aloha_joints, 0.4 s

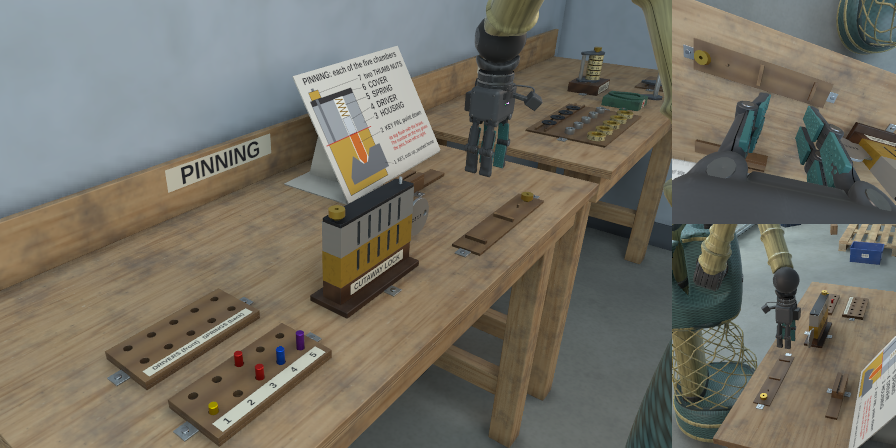R joints 159 10 -59 113 17 -48 -51, 407 -702 148, 0 0 -100, 32 95 0, 46. Torso joints 500. Camera 303 390 564, 31 -83 -46, -94 -35 -1
[2.777, 0.182, -1.028, 1.980, 0.295, -0.840, -0.893, 0.41, 0.500]

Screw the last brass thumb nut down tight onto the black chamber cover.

[2.764, 0.330, -1.109, 1.885, 0.260, -0.811, -1.284, 0.41, 0.500]
